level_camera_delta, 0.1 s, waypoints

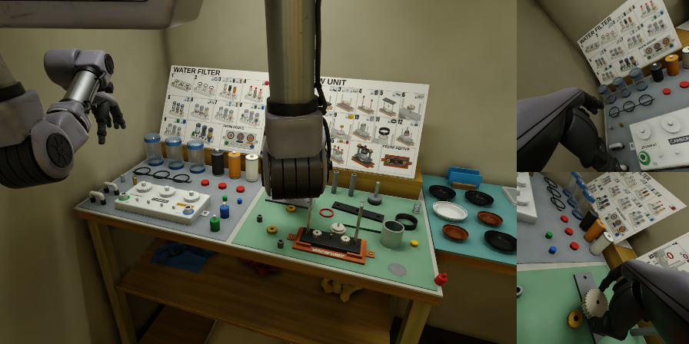R 105 500 845, 12 99 6, -30 -2 95, 26, tips 14 19 124, 23 75 125, 5 45 64, -12 42 56, -28 39 51. L -408 333 863, 0 100 0, -3 0 -100, 96, tips 15 12 123, 26 -105 124, 5 -106 125, -16 -106 122, -40 -102 103. Base. Camera 569, 0 47 88, 100 -1 0

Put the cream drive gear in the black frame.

R551481457500518500485t504521495i498478494r500500501l500501499 L500500500500500500500 B500501500
